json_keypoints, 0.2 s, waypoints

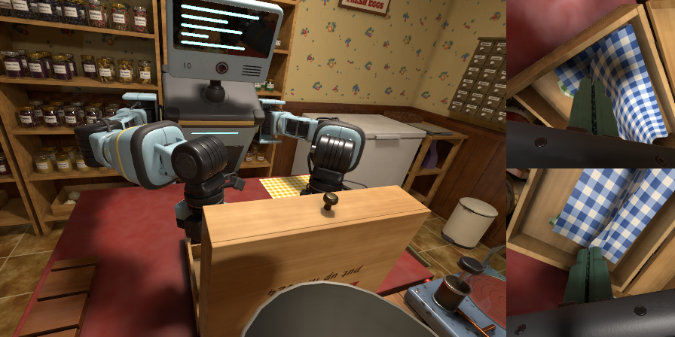R 674 -103 86, 14 11 -98, 70 69 18, 1. L 673 119 84, 14 -12 -98, 71 -68 18, 1. Base. Camera 1013 -182 468, -83 34 -45, 33 94 11
{"right": {"points": [656.4, -115.7, 204.0, 666.4, -110.4, 84.1, 681.1, -95.8, 87.8]}, "left": {"points": [656.3, 133.1, 202.4, 681.0, 111.7, 86.4, 665.9, 126.4, 82.5]}, "base": [0.0, 0.0, 0.000]}

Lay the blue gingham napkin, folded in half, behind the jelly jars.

{"right": {"points": [657.3, -116.7, 198.5, 663.9, -110.4, 78.4, 678.0, -96.5, 81.6]}, "left": {"points": [656.3, 131.7, 197.0, 676.9, 111.4, 80.1, 662.6, 125.2, 76.9]}}
